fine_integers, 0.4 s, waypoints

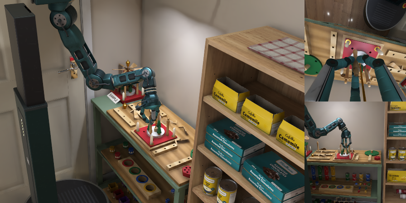R 397 -301 155, 3 2 -100, 23 97 3, 8, tips 0 -11 151, 11 6 152, -11 7 152. Base. Camera -426 -1694 1193, 44 75 -50, 87 -49 4
39668,-30051,15482,3541,30895,392,781,0,-1053,15129,1115,644,15171,-1145,661,15151,0,0,0

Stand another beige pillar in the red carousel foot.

40922,-30975,13285,4597,31106,54,0,0,39,14511,-427,-223,14231,396,-205,14212,-1,0,0
